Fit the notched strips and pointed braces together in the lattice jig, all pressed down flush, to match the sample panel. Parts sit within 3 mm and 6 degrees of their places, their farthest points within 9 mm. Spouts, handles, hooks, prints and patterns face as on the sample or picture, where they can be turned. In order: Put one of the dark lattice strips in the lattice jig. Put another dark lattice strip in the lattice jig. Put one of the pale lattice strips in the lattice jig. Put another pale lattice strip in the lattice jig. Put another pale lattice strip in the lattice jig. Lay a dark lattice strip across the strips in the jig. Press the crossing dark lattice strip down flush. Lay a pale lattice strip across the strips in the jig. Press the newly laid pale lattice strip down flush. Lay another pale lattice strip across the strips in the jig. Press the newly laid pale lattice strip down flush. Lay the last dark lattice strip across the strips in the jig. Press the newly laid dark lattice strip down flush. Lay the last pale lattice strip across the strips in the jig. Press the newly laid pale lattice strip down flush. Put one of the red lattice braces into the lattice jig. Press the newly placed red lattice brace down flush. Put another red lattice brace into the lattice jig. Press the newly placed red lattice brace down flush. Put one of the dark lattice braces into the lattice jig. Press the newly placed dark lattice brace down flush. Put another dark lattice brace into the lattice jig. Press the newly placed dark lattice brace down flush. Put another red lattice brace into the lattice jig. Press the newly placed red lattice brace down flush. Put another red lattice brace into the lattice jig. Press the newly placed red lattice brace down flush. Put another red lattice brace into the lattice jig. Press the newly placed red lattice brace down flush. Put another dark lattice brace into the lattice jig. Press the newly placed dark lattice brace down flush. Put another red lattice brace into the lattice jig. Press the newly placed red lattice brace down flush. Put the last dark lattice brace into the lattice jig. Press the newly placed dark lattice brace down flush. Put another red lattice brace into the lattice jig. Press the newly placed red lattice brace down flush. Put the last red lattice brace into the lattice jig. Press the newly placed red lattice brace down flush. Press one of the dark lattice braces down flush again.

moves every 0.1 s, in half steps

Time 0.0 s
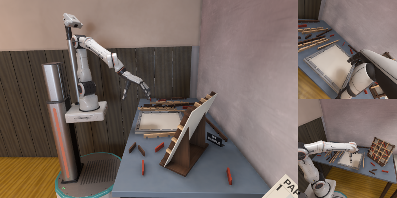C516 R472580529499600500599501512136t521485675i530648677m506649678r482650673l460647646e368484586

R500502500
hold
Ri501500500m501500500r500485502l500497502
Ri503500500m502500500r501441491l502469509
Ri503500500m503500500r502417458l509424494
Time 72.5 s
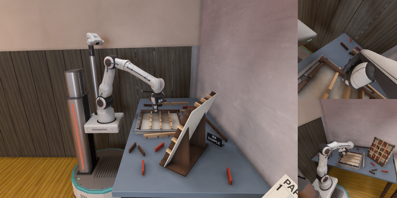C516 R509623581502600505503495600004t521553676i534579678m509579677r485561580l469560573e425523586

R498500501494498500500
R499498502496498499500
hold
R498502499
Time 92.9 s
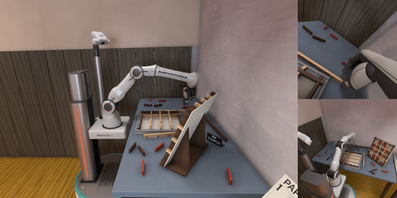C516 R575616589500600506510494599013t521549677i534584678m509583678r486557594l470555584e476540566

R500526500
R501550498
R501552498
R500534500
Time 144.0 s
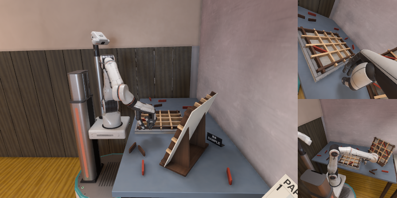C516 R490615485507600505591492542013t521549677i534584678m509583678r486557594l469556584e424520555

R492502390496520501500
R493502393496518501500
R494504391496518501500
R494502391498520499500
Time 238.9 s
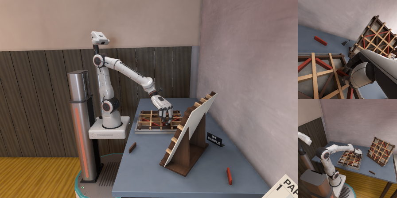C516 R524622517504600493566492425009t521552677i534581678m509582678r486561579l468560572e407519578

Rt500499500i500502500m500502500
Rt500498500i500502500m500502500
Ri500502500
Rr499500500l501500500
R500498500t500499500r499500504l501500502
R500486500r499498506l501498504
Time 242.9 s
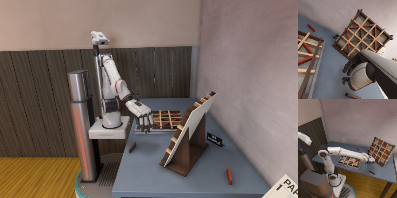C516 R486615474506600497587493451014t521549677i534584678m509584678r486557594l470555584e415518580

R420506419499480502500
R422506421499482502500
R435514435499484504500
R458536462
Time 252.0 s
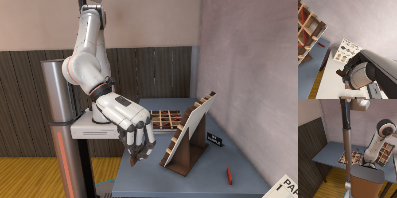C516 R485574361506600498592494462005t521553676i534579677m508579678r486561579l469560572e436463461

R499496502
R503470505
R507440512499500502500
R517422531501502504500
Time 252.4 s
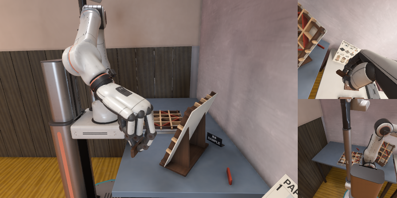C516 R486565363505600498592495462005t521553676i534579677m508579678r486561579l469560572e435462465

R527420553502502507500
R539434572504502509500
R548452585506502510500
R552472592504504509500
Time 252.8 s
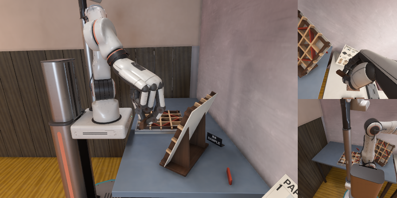C516 R494551379498600499591501460005t521553676i534579677m508579678r486561579l469560572e432462481

R555484595504504509500
R555492597504502507500
R553500595504502507500
R554506599505502505500
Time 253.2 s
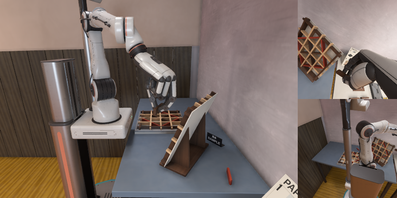C516 R506550400491600501590508457005t521553676i534579677m508579678r486561579l469560572e424463493

R553508597505502505500
R552512599505504505500
R550514598503504503500
R548518598504504501500
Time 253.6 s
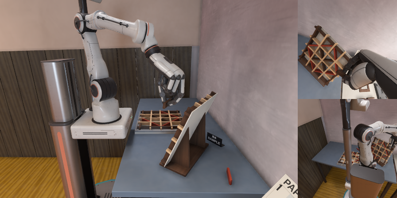C516 R517552421488599502588512455005t521553676i534579677m508579678r486561579l469560572e414465494

R546520599504504501500
R544522599504504501500
R542524600502504501500
R538528599502504499500
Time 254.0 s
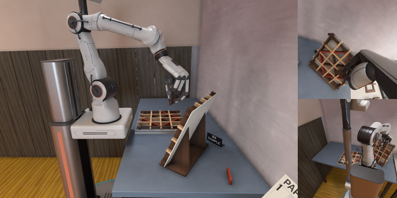C516 R526556442486599502587513452005t521553676i534579677m508579678r486561579l469560572e409466487

R535530600504506499500
R530532603504506499500
R525534602502506499500
R518538602501506496500
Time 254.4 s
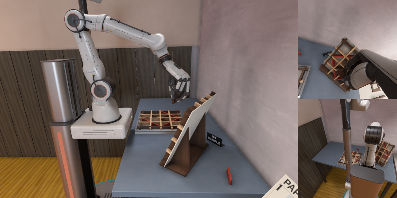C516 R532563464487599503585512448005t521553676i534579677m508579678r486561579l469560572e410465479

R514540601501508496500
R507542599503508497500
R500544599503508495500
R494548600502508494500
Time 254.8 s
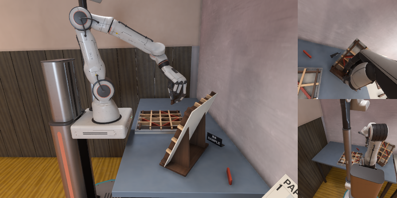C516 R534571486491600502582508443005t521553676i534579677m508579678r486561579l469560572e417463473

R488550598502510494500
R479552594502510494500
R471556594502512494500t501518494
R466560588500512494500
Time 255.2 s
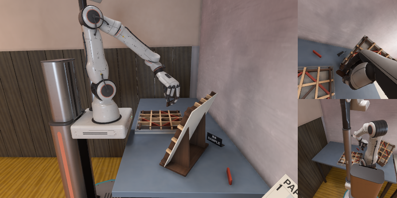C516 R529582507497600501578503437005t521553676i534579677m508579678r486561579l469560572e428462474

R461562583500512494500
R455564577500510494500
R447566573501512496500
R445570566501512496500
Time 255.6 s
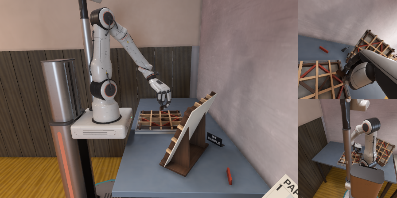C516 R520596524504600499572497431005t521553676i534579677m508579678r486561579l469560572e439462484

R444574562499512496500
R447578552499510498500
R449582544501510498500
R464574528
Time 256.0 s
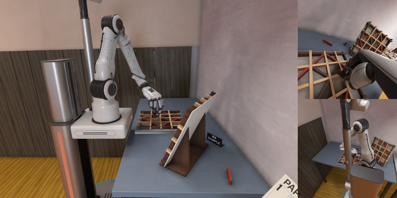C516 R509612535509600497567492426005t521553676i534579677m508579678r486561579l469560572e448466503

R480560511502504501500
R493536502
R498512499
hold
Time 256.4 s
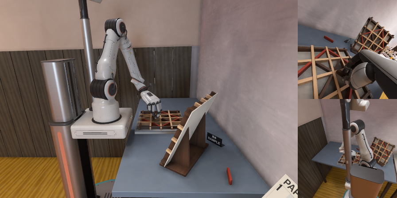C516 R507618536509600497566492425005t521553676i534579677m508579678r486561579l469560572e450470510

hold
hold
hold
R501506498499498502500
R501510496
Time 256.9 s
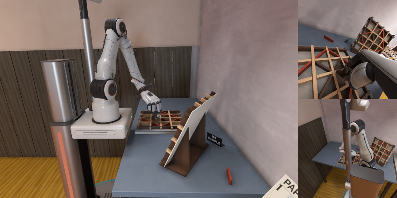C516 R507618536508600498566493425005t521553676i534579677m508579678r486561579l469560572e450470510

R499512496502498499500
R497510495
R497508497
R499508498
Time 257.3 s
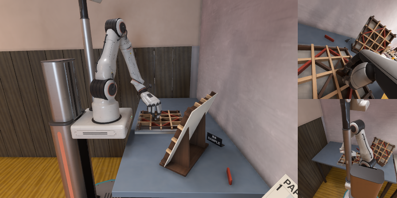C516 R507620536508600499567493426005t521553676i534579677m508579678r486561579l469560572e451470511

R501508498497500503500
R502510501494500507500
R501512502494500507500
R502514501495500505500
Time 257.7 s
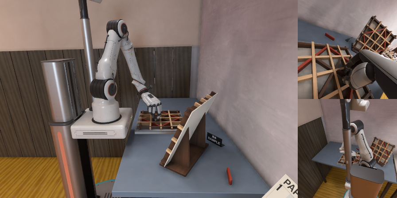C516 R507621536505600495567493426005t521553676i534579677m508579678r486561579l469560572e452471513

hold
R500506500
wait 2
Rt501509498i499496499m500495498
Rt500499500i500499500m500499500
Ri500501500m500501500
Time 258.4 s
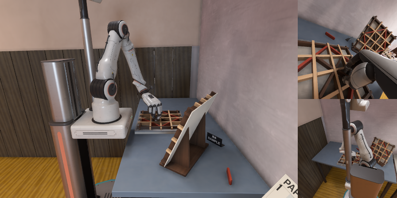C516 R507622536504600494567493426006t521552676i534580678m508579678r486561579l469560572e453472514

Rt500499500i500501500m500502500
Rt500499500i500502500
hold
R500494500
R500480500i500500499
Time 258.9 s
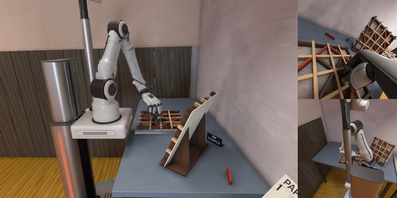C516 R507621536504600494567493426010t521550676i534582678m508582678r486561579l469560572e453472514

R499470496i500499500
R501470490499500498500i500499500m500501500r500500501l500500501
R505480481497500495500i500500501m500502500r501497504l499500504
R510494472i500501500r501497509l500498505
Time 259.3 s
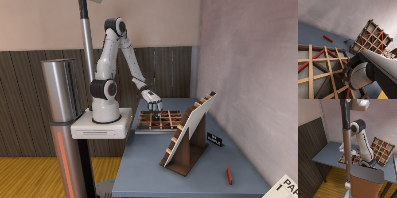C516 R508616533506600493567491426011t521550676i534582678m508583678r486559582l468560575e450469509

R509506473t501499500i500502500r500500506l501496508
R504516486r499499504l501498505
R501520498r499500503l500500504
R500518500l501500502
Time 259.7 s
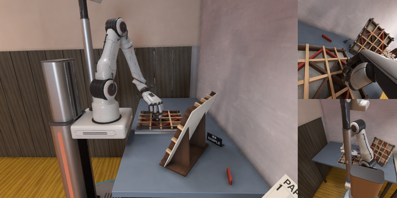C516 R509618531506600493567491426012t521551676i534583678m509584678r486558588l469557581e452469509

R500518500r500500503l501500502
R500518500t501498501r500500503
R498520501l501499501
R495520503r500499502
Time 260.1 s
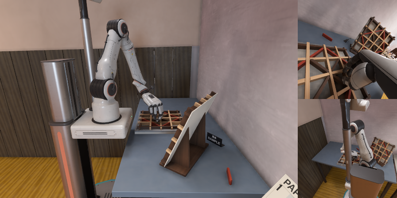C516 R509621531506600493567491426011t521552676i534583678m508584678r486558592l470556583e453471511

R495518503l501499501
Rt501494502
Rt501492503
Rt502490503
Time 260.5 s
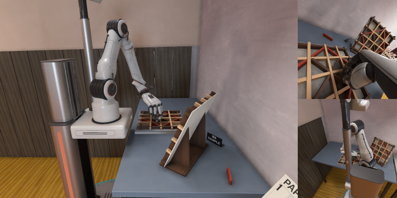C516 R508621532506600494567491426007t521555675i534583678m509584678r486557593l470555584e453471512

Rt502489503
R501510496t502488503
R501500496t502487503
R509484496t502487503
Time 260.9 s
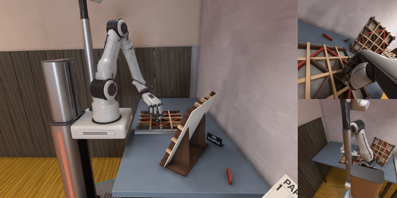C516 R509620531506600493567491426016t522546677i534583678m508584678r486557593l470555584e453471511

R523468498498498499500t501490502
R552466497t499503500
R584482495500498500500t498507499
R607498495500496500500t499507498
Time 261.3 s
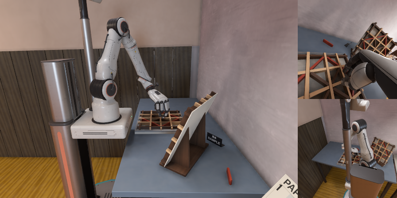C516 R519615531505600493568491427017t522545678i534583678m508584678r486557593l470555584e455469507

R613502495500496500500
R613502495501496498500
R614502493501496498500
R614502493501496498500r500500501
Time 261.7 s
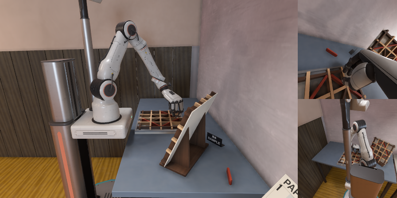C516 R547615530503600494571493430013t522549676i534583678m508584678r486557593l470555584e466474508

R613500495501496496500
R611500494501496496500
R613500495501496496500
R611502496501496496500
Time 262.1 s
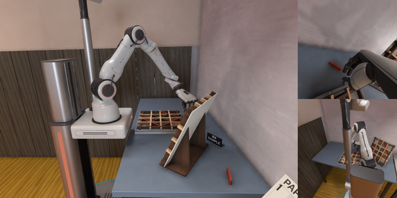C516 R571615529503600494573494432013t522549676i534583678m508584678r486557594l470555584e478480509

R609504496501496496500
R588516496501496498500
R548538498
R515542500
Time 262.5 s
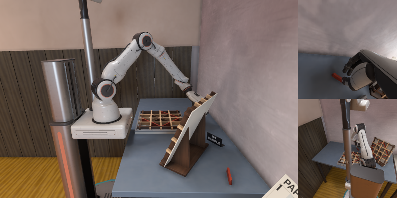C516 R586620528503600494574494433013t522549676i534583678m508584678r486557594l470555584e488489510

R502524501
hold
hold
hold
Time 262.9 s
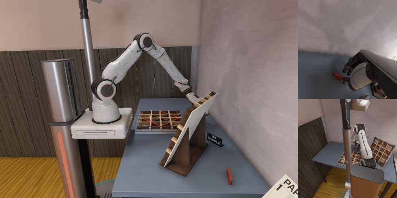C516 R586622528504600494574493433013t522549676i534583678m508584678r486557594l470555584e489490511

hold
R498514499
R498524499
R498532499501500498500
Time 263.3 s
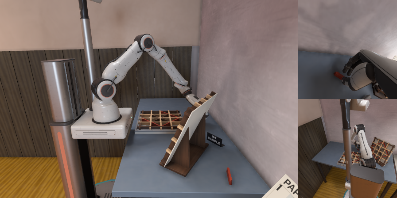C516 R586625528504600495574493433013t522549676i534583678m508584678r486557594l470555584e490491511

R500530500
R499528498
R499518498
R498510499
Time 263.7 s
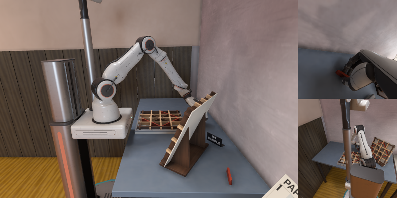C516 R586630528505600495574493433013t522549676i534583678m508584678r486557594l470555584e492494513

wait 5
R499500498
hold
hold
hold
Rt500504500i500496500m500495500
